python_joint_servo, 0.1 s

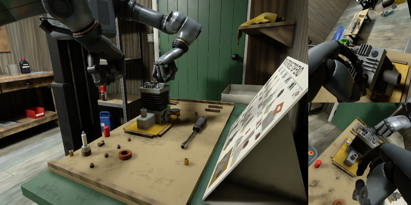R joints 11 62 -12 109 98 -83 -67, 464 -290 215, 0 0 -100, -5 100 0, 0, tips 17 34 107, 25 58 109, 6 44 75, -13 40 67. L joints 57 38 -65 92 102 -72 -71, 482 -2 178, 0 0 -100, 59 81 0, 0, tips 18 -37 108, 25 -57 109, 6 -45 63, -14 -42 57. Torso joints 800. Base. Camera 848 -650 301, -53 81 -26, 84 54 -5
right.servo_j([0.188, 1.075, -0.211, 1.897, 1.703, -1.454, -1.167])
right.gripper.move(0.000)
right.move_thumb(0.017, 0.034, 0.107)
right.move_index(0.025, 0.058, 0.109)
right.move_middle(0.006, 0.044, 0.075)
right.move_ring(-0.013, 0.040, 0.067)
left.servo_j([0.994, 0.656, -1.129, 1.608, 1.779, -1.256, -1.237])
left.gripper.move(0.000)
left.move_thumb(0.018, -0.037, 0.108)
left.move_index(0.025, -0.057, 0.109)
left.move_middle(0.006, -0.045, 0.063)
left.move_ring(-0.014, -0.042, 0.057)
torso.move(0.800)
base.move(0.000, 0.000, 0.000)

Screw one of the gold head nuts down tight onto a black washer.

right.servo_j([0.191, 1.073, -0.213, 1.892, 1.704, -1.455, -1.170])
right.move_index(0.025, 0.058, 0.108)
left.servo_j([0.966, 0.697, -1.126, 1.669, 1.731, -1.166, -1.092])
left.move_thumb(0.021, -0.060, 0.092)
left.move_index(0.023, -0.035, 0.093)
left.move_middle(0.006, -0.044, 0.064)
left.move_ring(-0.013, -0.042, 0.057)
